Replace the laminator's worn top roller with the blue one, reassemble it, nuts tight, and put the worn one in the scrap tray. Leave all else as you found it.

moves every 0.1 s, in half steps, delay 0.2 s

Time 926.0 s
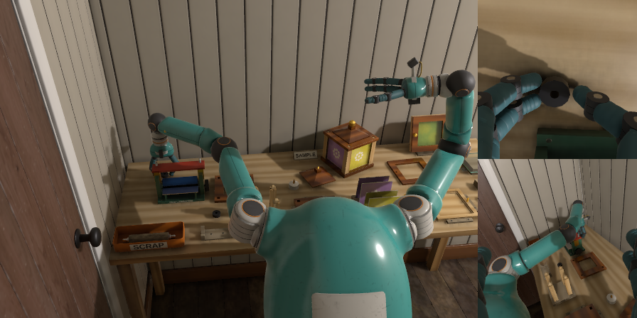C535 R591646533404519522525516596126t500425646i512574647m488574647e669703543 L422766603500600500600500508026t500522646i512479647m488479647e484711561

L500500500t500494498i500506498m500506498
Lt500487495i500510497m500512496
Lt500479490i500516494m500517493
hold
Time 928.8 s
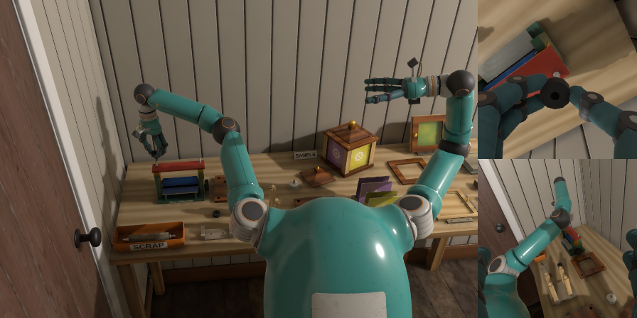C535 R591646533404519522525516596126t500425646i512574647m488574647e669703543 L420725581500600500417500555019t500518644i512483646m488481646e486689556

L500536502
L500528502
L502516500
hold
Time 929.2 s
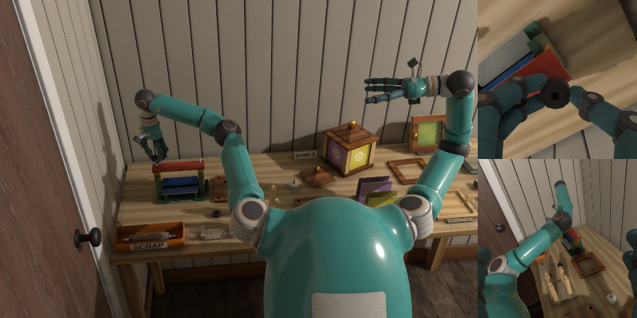C535 R591646534404519522525516596126t500425646i512574647m488574647e669703543 L420731581500600500417500555019t500518644i512483646m488481646e487693558

hold
L500508500
L500516500500502500500
L500514500500514500500
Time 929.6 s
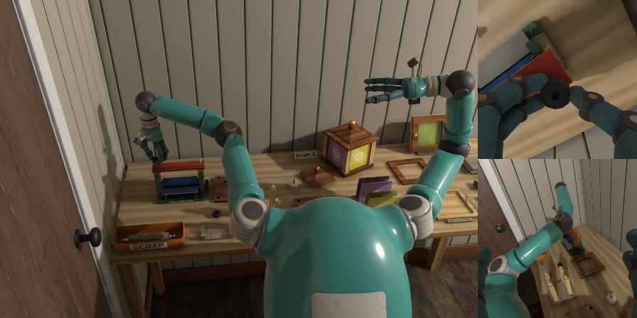C535 R591646533404519522525516596126t500425646i512574647m488574647e669703543 L420732581500600500417500555019t500518644i512483646m488481646e488694558

L502508500500530500500e504496500
L502504500500564500500e504492498
L502504500500596500500
L502504500500612500500e506490496
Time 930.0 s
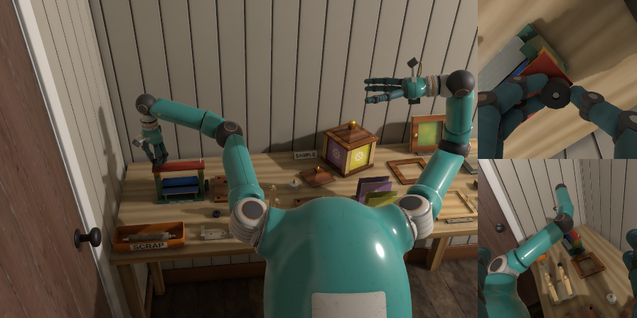C535 R591646533404519522525516596126t500425646i512574647m488574647e669703543 L420734581500600500433500575019t500519645i512483646m488482646e488694558

L502504500500616500500
L502504498500616500500e506482494
L502504498500614502500
L502504498500614502500e506480494
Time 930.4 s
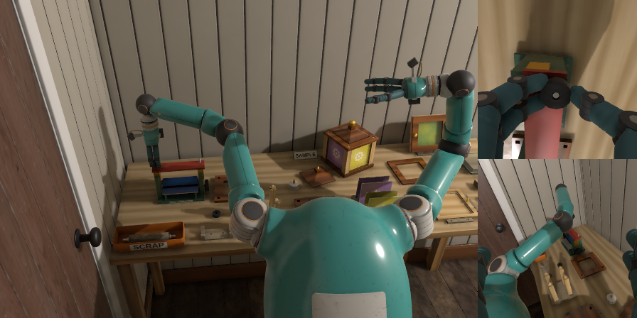C535 R591646533404519522525516596126t500425646i512574647m488574647e669703543 L420734581500600500500500600019t500519645i512483646m488482646e489692558

L502504498500616500500
L502504498500616500500
L500504498498614500500e502482492
L500504496498614500500
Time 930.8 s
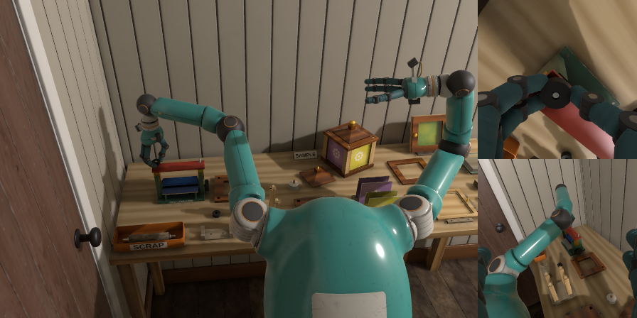C535 R591646533404519522525516596126t500425646i512574647m488574647e669703543 L420734581500600500582500557019t500519645i512483646m488482646e490687556

L500504496500616500500
L500504496500616500500e501478490
L500504498500614500500
L498504498498614500500e495474486
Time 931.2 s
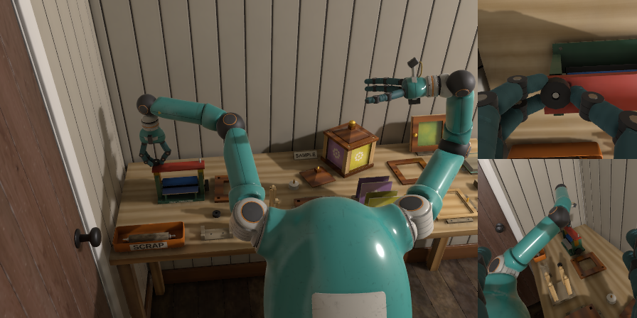C535 R591646534404519522525516596126t500425646i512574647m488574647e669703543 L420734581500600500597501476019t500519645i512483646m488482646e490683554

L498504498498616500500
L498504498500616500500
L498504498500614500500e493474484
L498506498500614500500
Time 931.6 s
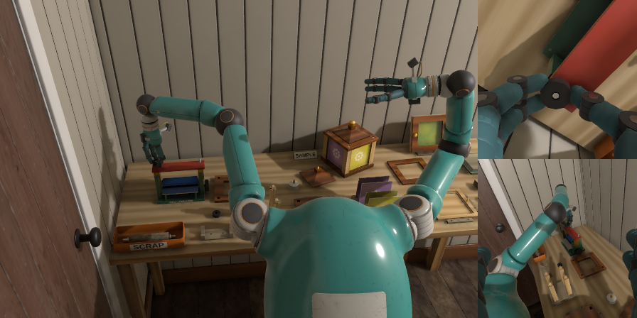C535 R591646533404519522525516596126t500425646i512574647m488574647e669703543 L420734581500600500546500411019t500519645i512483646m488482646e489678552

L498504500498616500500e494490492
L498504500498616502500e498500500
L498506500500616500500e500502500
L500504500500614500500e500504502
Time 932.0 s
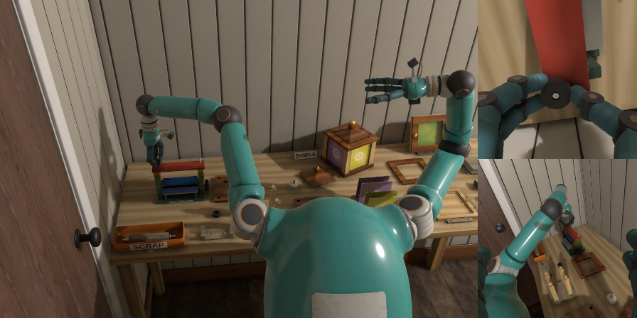C535 R591646533404519522525516596126t500425646i512574647m488574647e669703543 L420734580500600500463500407019t500519645i512483646m488482646e488675549

L500504500498614500500
L500506502498616502500
L500506500500608500500
L500504500500568500500
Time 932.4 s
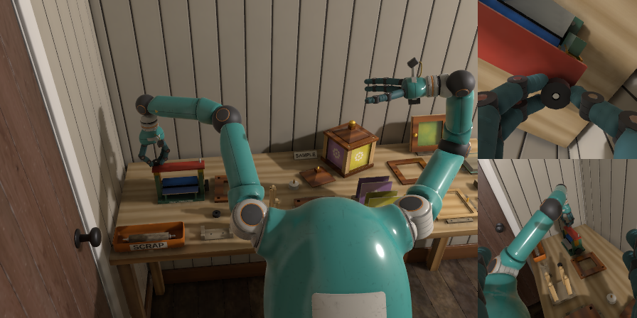C535 R591646533404519522525516596126t500425646i512574647m488574647e669703543 L420734581500600500406500466019t500519645i512483646m488482646e487674548

hold
hold
L500506500500502500500
hold
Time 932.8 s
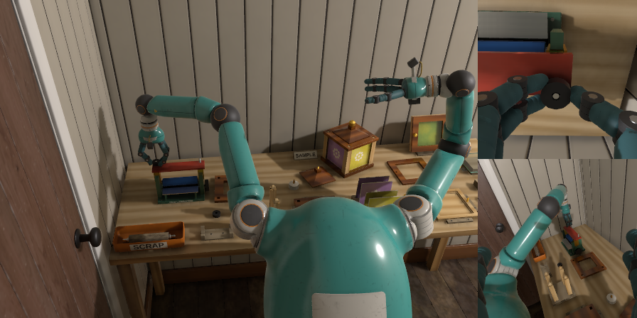C535 R591646533404519522525516596126t500425646i512574647m488574647e669703543 L420734581500600500400500496019t500519645i512484646m488482646e486672547

hold
L500502500500496500500t500485494i500511496m500512496
L500500500500492500500t500495499i500504499m500504499
L500500498500480500500t500501500i500499500m500499500
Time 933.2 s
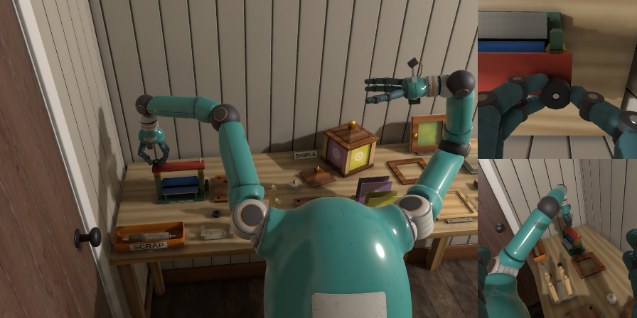C535 R591646533404519522525516596126t500425646i512574647m488574647e669703543 L420734581500600500400500496019t500519645i512483646m488482646e486672547

L500500498500462500500t500502500i500498500m500498500
L500502498498430500500t500503500i500497500m500497500e503512510
L500500498500400500500t500504500i500496500m500497500
L500500498500388500500i500496500
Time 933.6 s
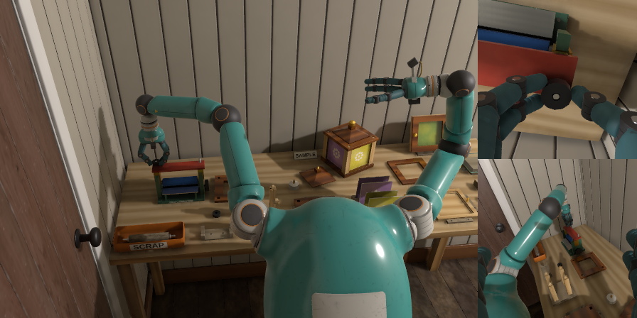C535 R591646533404519522525516596126t500425646i512574647m488574647e669703543 L420734580500600500406500466025t500522645i512481646m488479647e487674549

L500500500500386498500t500501500i500497500e505524514
L500500500500386498500i500497500m500498500
L502500500500384500500t500501500
L502500500500384500500e507522512
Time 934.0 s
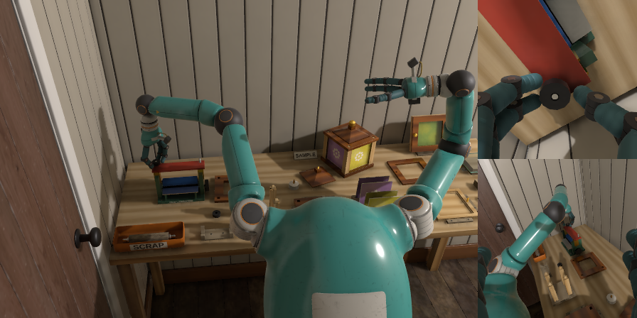C535 R591646533404519522525516596126t500425646i512574647m488574647e669703543 L420734580500600500463500407030t500524645i512477646m488477647e489679552

L502500500502386500500
L502498500502386500500
L502500502500384498500e502520508
L502500502500384498500
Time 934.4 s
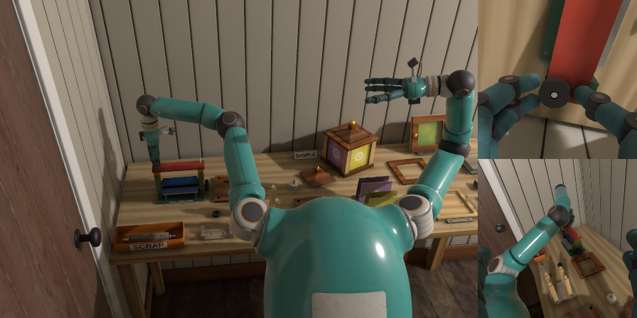C535 R591646533404519522525516596126t500425646i512574647m488574647e669703543 L420734580499600500547500412033t500525645i512476646m488475647e490685555

L500500500500384500500e500518508
L502500502500386500500
L502500502500386498500e498518506
L500500502502384498500
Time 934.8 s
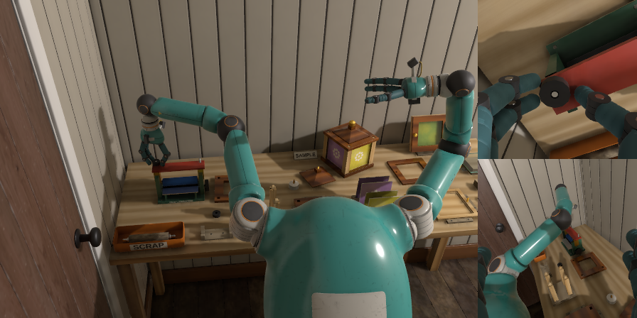C535 R591646533404519522525516596126t500425646i512574647m488574647e669703543 L421734580500600500598500478033t500525645i512476646m488475647e490689557

L498500502502384500500e500514504
L498500502500386500500
L500500502500386500500e498512504
L498500502500384498500
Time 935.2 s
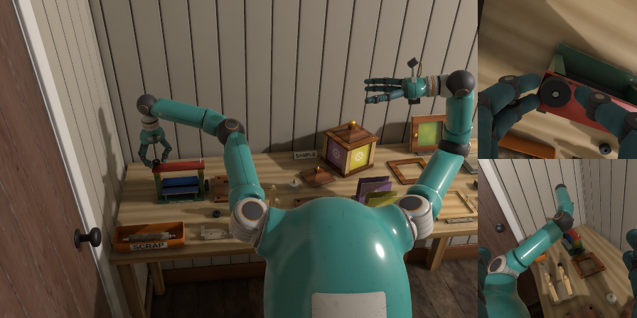C535 R591646533404519522525516596126t500425646i512574647m488574647e669703543 L420734581500600500580500560033t500525645i512476646m488475647e490692558

L498500502500384498500e496498498
L496500500500384500500e500488496
L498500500500384500500
L500500500500384500500
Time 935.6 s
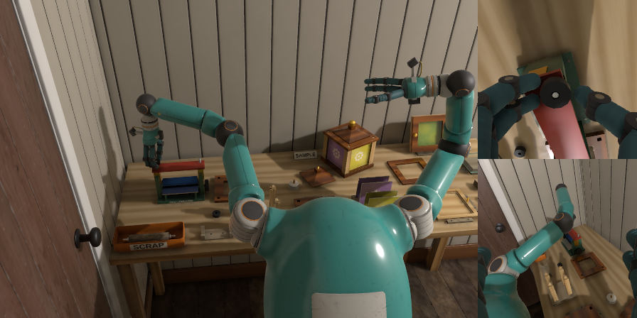C535 R591646534404519522525516596126t500425646i512574647m488574647e669703543 L420734581500600500517500598033t500525645i512476646m488475647e489693558

L498502500500394500500e498508502
L498500500502434500500
L500498498502476500500
L500500498500496500500
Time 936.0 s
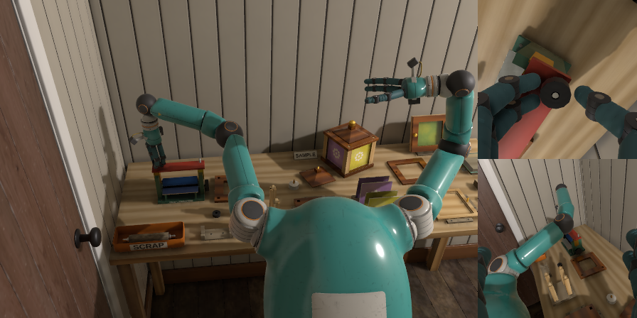C535 R591646534404519522525516596126t500425646i512574647m488574647e669703543 L420735581500600500442500582033t500525645i512476646m488475647e488694558

hold
hold
hold
L500500500500502500500t500495500i500504501m500506500
L500500500500506500500
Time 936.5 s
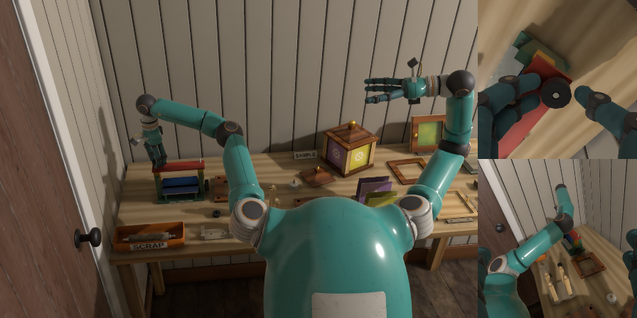C535 R591646533404519522525516596126t500425646i512574647m488574647e669703543 L420734581500600500438500579033t500525645i512476646m488475647e489694558

L500500500500520500500t500495500i500505500m500506500
L500500500500538500500t500499500i500502500m500501500
L502500500500572500500t500495498i500504498m500504498
L502500500500602500500t500489496i500508497m500508497e502488496
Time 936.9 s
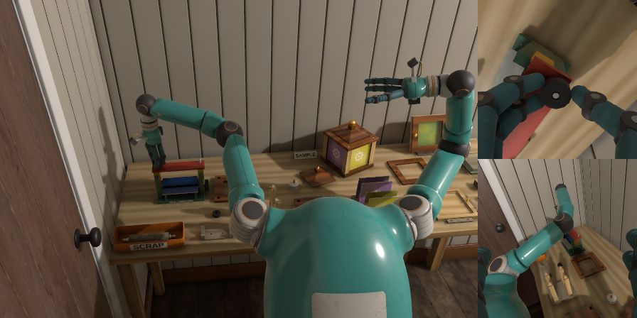C535 R591646533404519522525516596126t500425646i512574647m488574647e669703543 L420735581500600500451500587024t500521646i512480647m488481647e489694558

L502500500500616502500t500489496i500508497
L502498500500618502500t500488495i500509497m500508497e504484496
L502498500498618502500m500509497
L502500498498620500500t500488496i500510497m500510497e500482494
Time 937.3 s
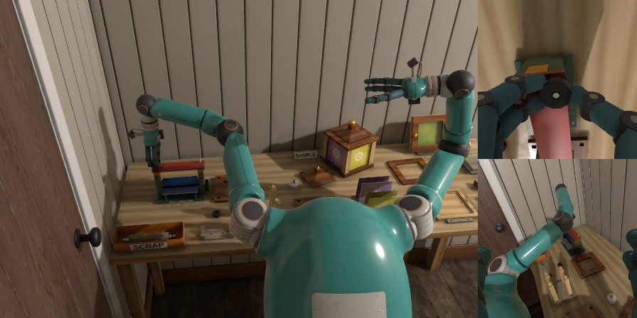C535 R591646534404519522525516596126t500425646i512574647m488574647e669703543 L420735581500600500519500598020t500519645i512481646m488482646e489692558

L502498498500620500500
L502498498500618500500t500488496e502478492
L502500498500618502500t500487495i500511497m500510497
L500500496500620500500e503478490
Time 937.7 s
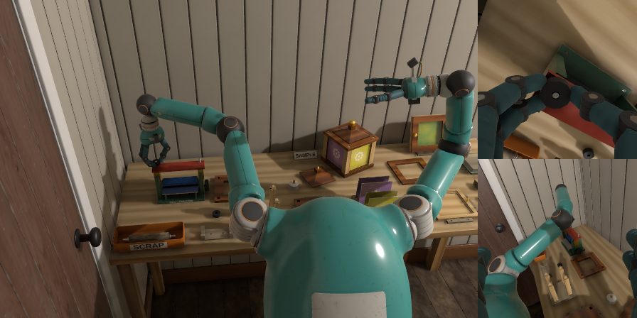C535 R591646534404519522525516596126t500425646i512574647m488574647e669703543 L420735581500600500593500537019t500519645i512482646m488483646e490688556

L500500496500620500500t500486494i500512496m500511496
L500500498500618500500t500485494m500513495e499476488
L500500498500618500500t500487495m500511496
L500500498500620500500t500486494i500513495m500513495e497474486
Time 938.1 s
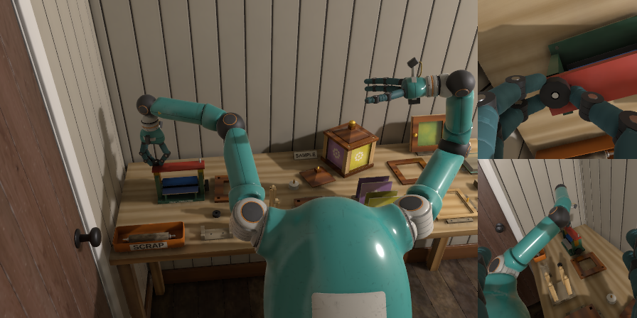C535 R591646534404519521525516596126t500425646i512574647m488574647e669703543 L420735581500600500587500451019t500518644i512482646m488482646e490683554

L498500498500620502500t500485494
L498500498500620502500t500484494i500514495m500514495e495474486
L498500498498618500500
L498500498498618500500e491474481
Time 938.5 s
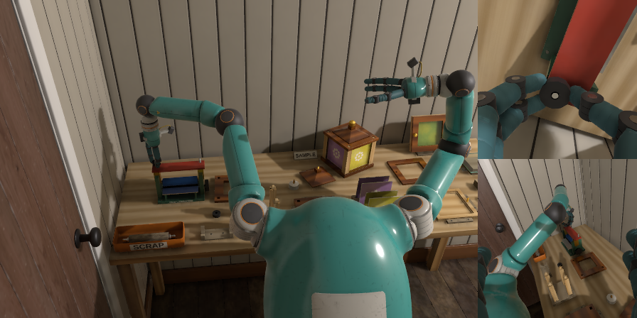C535 R591646534404519522525516596126t500425646i512574647m488574647e669703543 L420735580500600501517501401019t500518644i512482646m488483646e489678551

L500500498500620500500t500484493
L500500500500618500500e491472477
L500500500500616502500e495486490
L500500500500616502500
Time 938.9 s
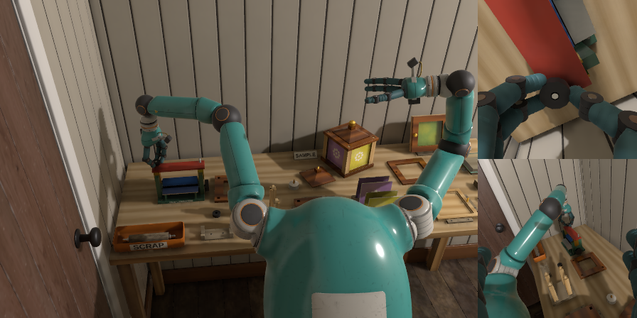C535 R591646534404519522525516596126t500425646i512574647m488574647e669703543 L420735580500600500443500418019t500518645i512482646m488482646e487673549

L500502500498616500500
L500502500498612500500e483478479
L500502498500574500500
L500500498500528500500
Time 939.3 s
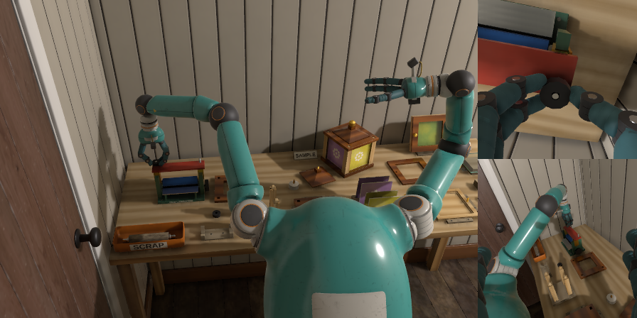C535 R591646534404519521525516596126t500425646i512574647m488574647e669703543 L419735581500600500400500500019t500518645i512482646m488483646e484669545

hold
hold
L500500498500496500500t500487495i500511496m500511496
L500500498500492500500t500495498i500504499m500504499e507510510
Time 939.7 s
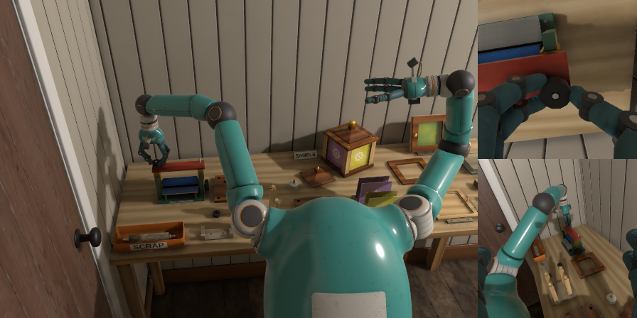C535 R591646534404519522525516596126t500425646i512574647m488574647e669703543 L419735581500600500401500513019t500518645i512482646m488483646e484668544

L500500498500480500500t500501500i500499500m500499500e513518517
L500500498500462500500t500502500i500498500m500498500
L498500496500426500500t500502500i500497500m500497500e515530525
L500500496500396500500t500503500i500496500m500496500
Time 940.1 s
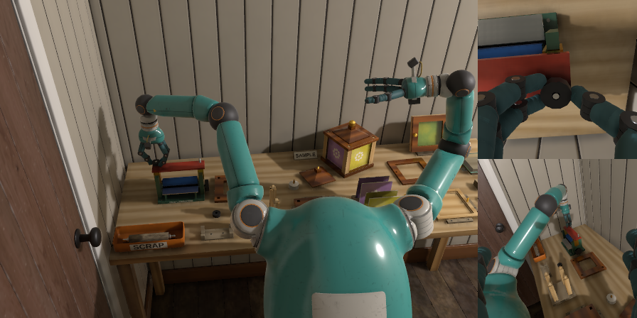C535 R591646534404519522525516596126t500425646i512574647m488574647e669703543 L420735581500600500400500497023t500520645i512481646m488481646e486671546

L502500500500384500500
L502500500500382498500
L500500498500382498500e505526514
L500500498500382500500t500501500i500499500m500499500
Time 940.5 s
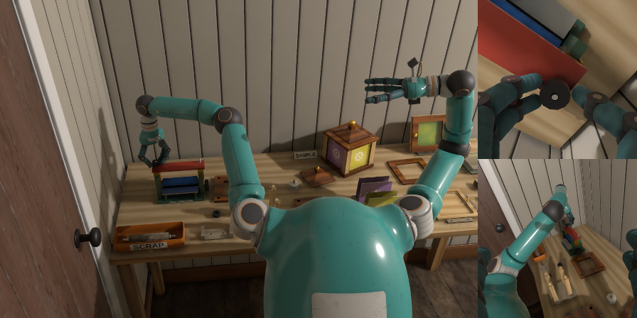C535 R591646533404519522525516596126t500425646i512574647m488574647e669703543 L420735580500600500434500425029t500523645i512477646m488477646e489678552

L502500500500382500500t500502500e507524512
L504500502500382500500i500499500m500499500
L502500500500380500500e504512506
L500500500502380500500
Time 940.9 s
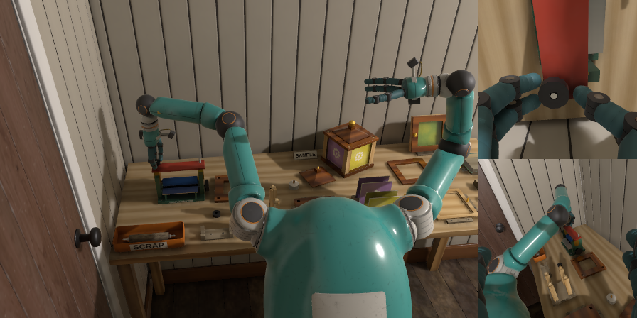C535 R591646533404519522525516596126t500425646i512574647m488574647e669703543 L420735580500600500516500401031t500525645i512476646m488476647e490684555

L502500500502382498500e500512506
L502502502500382498500
L500500502500380500500e500520508
L500500502500380500500
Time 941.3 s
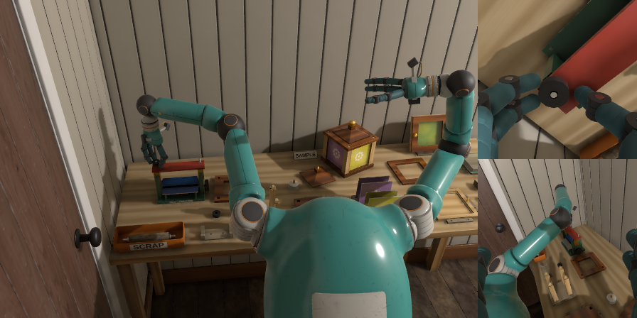C535 R591646533404519522525516596126t500425646i512574647m488574647e669703543 L420735580500600500587500450032t500525645i512476646m488476647e490687556

L502500502502382500500e496516508
L500500502500382500500
L500500502500382498500e496514504
L498500502502382498500
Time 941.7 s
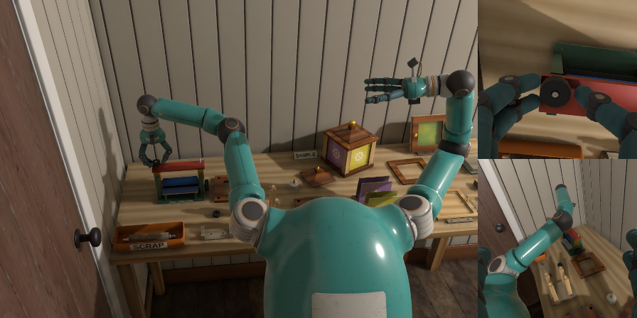C535 R591646533404519522525516596126t500425646i512574647m488574647e669703543 L421735581500600500593501536032t500525645i512476646m488476647e490691558

L498500502502380500500e496510504
L498500502500380500500
L498500502500382498500e496496498
L498500500500382498500e498490496
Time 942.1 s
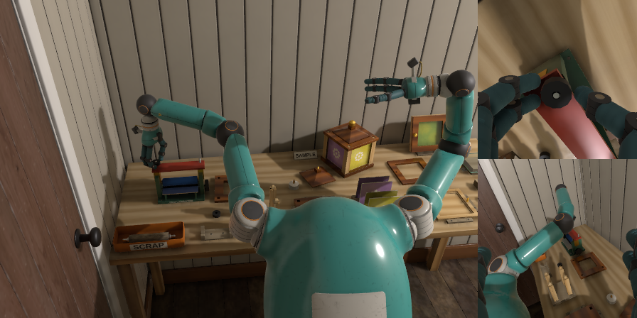C535 R591646533404519522525516596126t500425646i512574647m488574647e669703543 L420735581500600500531500595032t500525645i512476646m488476647e489694559

L498498498500380500500
L498500498500388500500e500508502
L498502500500430500500
L500500500
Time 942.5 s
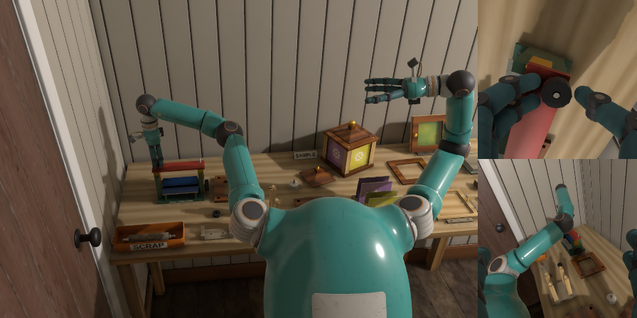C535 R591646533404519522525516596126t500425646i512574647m488574647e669703543 L420735581500600500447500585032t500525645i512476646m488476647e489694558

L500500500500496500500
hold
hold
L500500500500504500500t500497500i500504500m500504500
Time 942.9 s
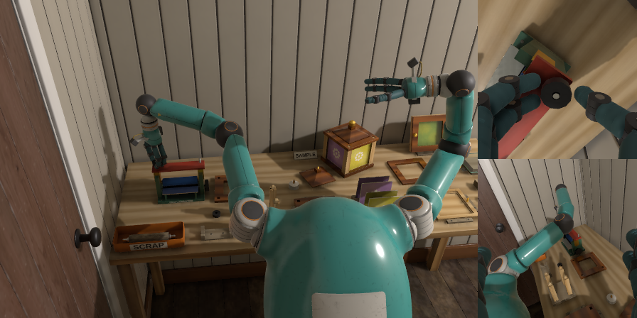C535 R591646533404519522525516596126t500425646i512574647m488574647e669703543 L420735581500600500438500578032t500525645i512476646m488476647e488694558

L500500500500508500500t500496500m500505500
L500500500500520500500i500504500m500505500
L500500500500538500500t500496500i500504500m500505500
L500500500500570500500t500496500i500504500m500501500
